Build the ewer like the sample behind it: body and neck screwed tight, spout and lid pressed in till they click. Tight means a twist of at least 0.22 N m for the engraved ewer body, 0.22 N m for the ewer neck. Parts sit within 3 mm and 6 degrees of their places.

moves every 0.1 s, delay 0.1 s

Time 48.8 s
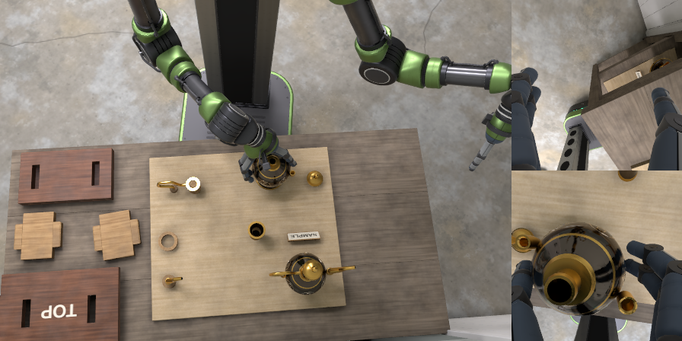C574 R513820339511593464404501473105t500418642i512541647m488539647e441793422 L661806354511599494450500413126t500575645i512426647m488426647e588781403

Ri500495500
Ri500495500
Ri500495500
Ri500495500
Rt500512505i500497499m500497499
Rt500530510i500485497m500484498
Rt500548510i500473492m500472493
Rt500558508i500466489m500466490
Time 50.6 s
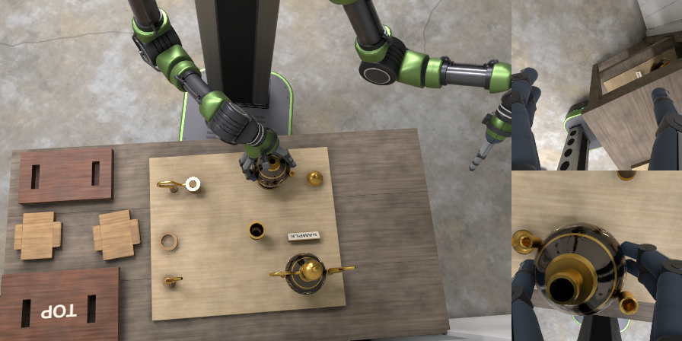C574 R513819339510593464403502477098t500421643i512534647m488538646e441793422 L661806354511599494450500413126t500575645i512426647m488426647e588781403

R497506499500517502500
R498505498500519502500
R498505497500520503500
R498506496500520503500t500553507
R499506496500520502500
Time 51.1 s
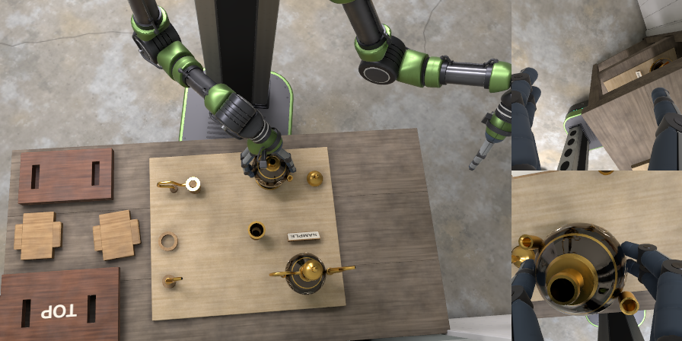C574 R513819340501593463400502501098t500422643i512535647m488539646e441793423 L661806355511599494450500413126t500575645i512426647m488426647e588781403

R499506497500521502500
R500506497500521502500
R500506496500520502500t500555506m500465490
R499505497501519502500
R499506497501517502500
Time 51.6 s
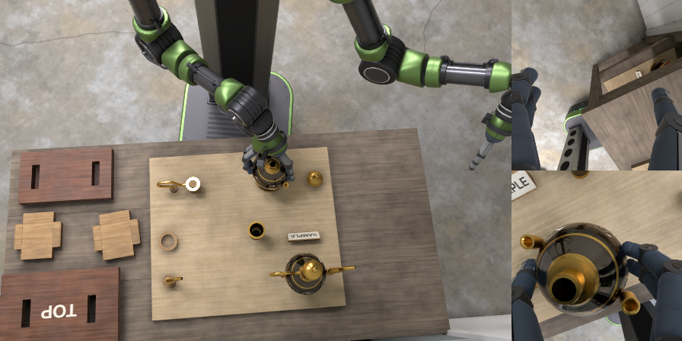C574 R513819340490593464404502529098t500423644i512536647m488540647e442793423 L661806355511599494450500413126t500575645i512426647m488426647e588781403

R499505497501515502500
R498506497500512502500
Rm500462490
hold
hold
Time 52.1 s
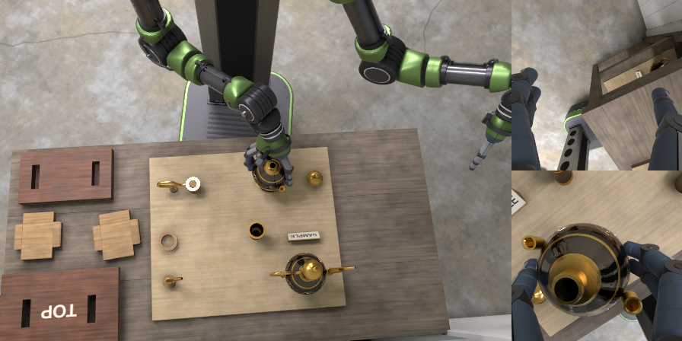C574 R513819340484593466412502547097t500425644i512537647m488541646e445793421 L661806355511599494450500413126t500575645i512426647m488426647e588781403

hold
R497506497501502502500
R498507497501504502500
R498507497501506502500
R498507496501509501500
R498507496501511501500
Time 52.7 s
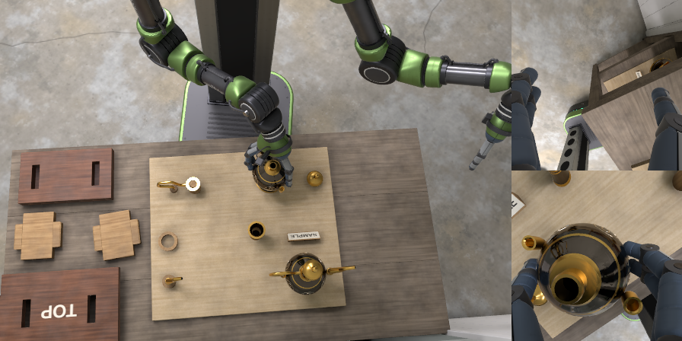C574 R513819340482593467414501551097t500425644i512537647m488541646e445792421 L661806355511599494450500413126t500575645i512426647m488426647e588781403

R498507496501511501500
R498507497501509502500
R498507497501506502500
hold
hold
